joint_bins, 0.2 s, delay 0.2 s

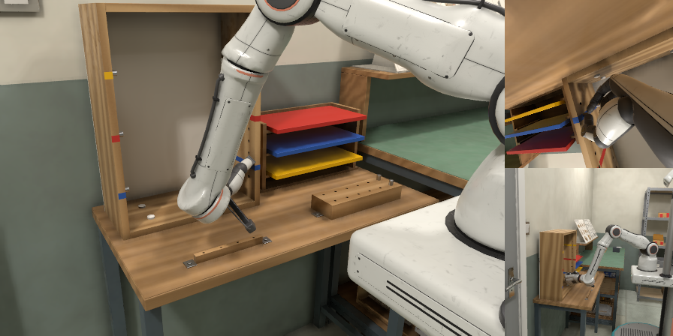R joints -29 62 98 -135 87 6, 704 43 111, 41 -88 25, 78 19 -60, 0, tips 23 53 155, 26 81 157, 10 64 89, -14 61 80, -32 59 72. Torso joints 515. Base. Camera -182 562 480, 80 -49 -35, -52 -85 0

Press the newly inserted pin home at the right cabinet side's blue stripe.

126 122 134 129 129 128 17 129 125 128 128 132 128 128 126 136 128 125 135 128 125 132 128 128 128 128
